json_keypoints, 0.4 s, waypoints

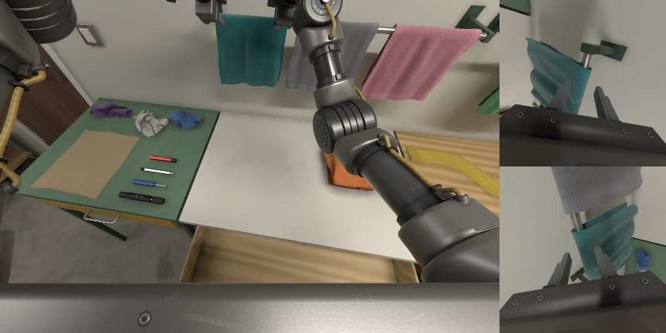R 806 -84 1354, 80 6 -59, -60 10 -80, 44. L 836 87 1355, 78 -19 -60, 59 -10 80, 44. Base. Head 0 54. Camera 122 1 1557, 58 0 -81, 0 -100 0
{"right": {"points": [709.7, -91.6, 1424.6, 825.0, -87.1, 1378.9, 787.0, -80.5, 1328.1]}, "left": {"points": [742.5, 110.0, 1426.7, 854.7, 83.7, 1380.3, 816.5, 90.0, 1328.9]}, "base": [0.0, 0.0, 0.000], "head": [0.000, 0.950]}

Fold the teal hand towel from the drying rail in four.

{"right": {"points": [749.2, -99.7, 1398.2, 864.5, -95.2, 1352.4, 826.5, -88.5, 1301.7]}, "left": {"points": [782.3, 101.8, 1399.0, 894.5, 75.5, 1352.4, 856.2, 81.8, 1301.1]}, "base": [0.2, 0.0, 0.000]}
